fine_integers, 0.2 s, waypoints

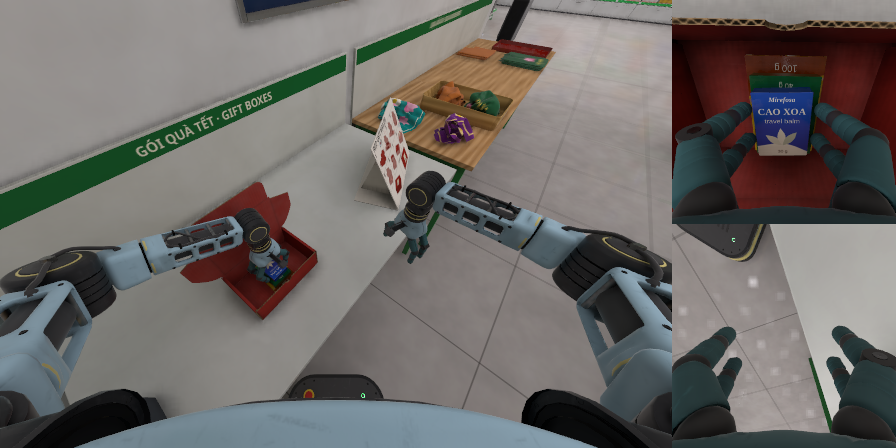R 502 -203 135, -1 0 -100, 86 51 -1, 95, tips 19 -55 131, 19 56 131, -19 56 131, -19 -56 131. L 462 207 55, 0 0 -100, -79 62 0, 61, tips 19 38 131, 19 -40 131, -19 -39 131, -19 38 131. Base. Head 0 52. Camera 130 0 710, 61 0 -79, 0 -100 0
50163,-20259,13537,-15445,-27257,23,9498,1869,-5545,13095,1857,5573,13115,-1857,5581,13121,-1857,-5569,13105,46218,20651,5486,-13694,28231,46,6127,1864,3785,13052,1857,-3962,13100,-1857,-3905,13098,-1857,3779,13097,0,0,0,2,9071

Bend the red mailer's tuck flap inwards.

50145,-20262,13551,-15446,-27257,19,9507,1869,-5538,13094,1857,5655,13101,-1857,5661,13107,-1857,-5659,13092,46214,20622,5505,-13690,28230,40,6543,1864,4065,13148,1857,-4097,13101,-1857,-4077,13094,-1857,4167,13092,2,5,1,-18,9066
